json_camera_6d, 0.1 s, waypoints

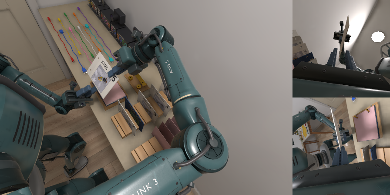R -121 -84 521, -78 38 49, 54 1 84, 1. L -218 -35 582, 79 -37 -48, -52 0 -85, 26. Base. Camera 665, 14 -51 -85
{"right": {"position": [-0.121, -0.084, 0.521], "rotation": [-0.317, -0.924, 0.215, 0.536, 0.012, 0.844], "gripper": 0.001}, "left": {"position": [-0.218, -0.035, 0.582], "rotation": [-0.317, -0.929, 0.190, -0.519, 0.003, -0.855], "gripper": 0.026}, "base": [0.000, 0.000, 0.000]}

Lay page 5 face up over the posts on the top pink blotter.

{"right": {"position": [-0.121, -0.084, 0.520], "rotation": [-0.316, -0.925, 0.212, 0.539, 0.009, 0.842], "gripper": 0.000}, "left": {"position": [-0.200, -0.045, 0.570], "rotation": [-0.320, -0.929, 0.187, -0.524, 0.009, -0.852], "gripper": 0.026}, "base": [-0.001, 0.000, 0.000]}
